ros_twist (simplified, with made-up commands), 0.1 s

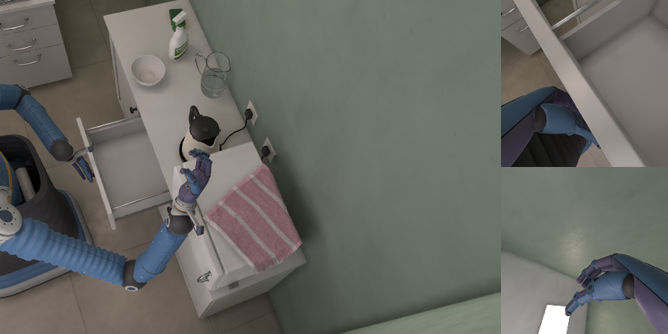R 605 -435 1488, -19 26 95, 91 41 7, 42, tips 15 13 144, 23 70 142, 6 70 142, -10 71 137. L 372 -15 661, 21 -61 -76, -6 -78 62, 28, tips 14 -14 145, 22 -52 142, 6 -63 142, -10 -53 138. Camera 307 -900 2775, 32 28 -91, 88 -44 17

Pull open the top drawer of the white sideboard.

right_twist: {linear: {x: -0.001, y: -0.035, z: 0.001}, angular: {x: 0.18, y: 0.05, z: 0.13}}
right_gripper: {position: 0.042}
right_thumb: {thumb_x: 0.000, thumb_y: 0.000, thumb_z: 0.000}
right_index: {index_x: 0.000, index_y: 0.000, index_z: 0.000}
right_middle: {middle_x: 0.000, middle_y: 0.000, middle_z: 0.000}
right_ring: {ring_x: 0.000, ring_y: 0.000, ring_z: 0.000}
left_twist: {linear: {x: -0.002, y: 0.004, z: 0.006}, angular: {x: 0.00, y: 0.00, z: 0.00}}
left_gripper: {position: 0.015}
left_thumb: {thumb_x: -0.010, thumb_y: 0.111, thumb_z: 0.004}
left_index: {index_x: 0.009, index_y: -0.060, index_z: 0.025}
left_middle: {middle_x: 0.000, middle_y: -0.030, middle_z: 0.010}
left_ring: {ring_x: 0.000, ring_y: 0.000, ring_z: 0.000}
